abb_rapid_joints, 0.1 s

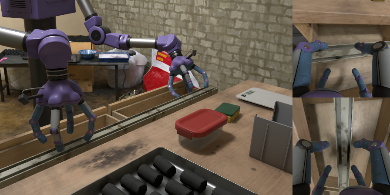R joints -11 69 97 89 -91 -72, 464 -612 840, 10 -8 -99, -28 95 -10, 110, tips 0 -65 178, 65 0 179, 0 65 178, -65 0 178. L joints 25 -8 68 46 -71 116, 763 49 803, 52 -50 -69, 3 -80 60, 120, tips 0 70 179, 69 0 179, 0 -70 179, -70 0 179. Camera 903 -1337 1297, -24 90 -37, 96 27 4
T_ROB_R: MoveAbsJ [-11.3,68.8,96.9,89.4,-90.9,-72.1], vmax, fine, tool0;
T_ROB_R: g_MoveTo 109.9;
T_ROB_R: Set_thumb [0.0,-64.9,178.4];
T_ROB_R: Set_index [64.7,0.1,178.7];
T_ROB_R: Set_middle [0.2,64.6,178.4];
T_ROB_R: Set_ring [-64.6,-0.2,178.4];
T_ROB_L: MoveAbsJ [25.1,-7.8,68.1,46.0,-70.8,116.3], vmax, fine, tool0;
T_ROB_L: g_MoveTo 120.0;
T_ROB_L: Set_thumb [0.0,69.8,178.6];
T_ROB_L: Set_index [69.5,0.0,178.8];
T_ROB_L: Set_middle [-0.2,-69.8,178.8];
T_ROB_L: Set_ring [-70.1,0.4,178.8];

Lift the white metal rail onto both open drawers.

T_ROB_R: MoveAbsJ [-12.5,72.9,103.9,86.5,-93.6,-62.3], vmax, fine, tool0;
T_ROB_R: g_MoveTo 109.6;
T_ROB_R: Set_thumb [0.0,-64.8,178.2];
T_ROB_R: Set_index [64.5,0.0,178.7];
T_ROB_R: Set_middle [0.7,65.1,178.2];
T_ROB_R: Set_ring [-64.3,-0.1,178.3];
T_ROB_L: MoveAbsJ [22.1,-5.8,77.5,49.5,-78.4,121.1], vmax, fine, tool0;
T_ROB_L: g_MoveTo 120.2;
T_ROB_L: Set_thumb [0.0,69.3,178.2];
T_ROB_L: Set_index [69.4,-0.1,178.9];
T_ROB_L: Set_middle [-0.4,-69.8,179.0];
T_ROB_L: Set_ring [-70.5,0.3,179.2];
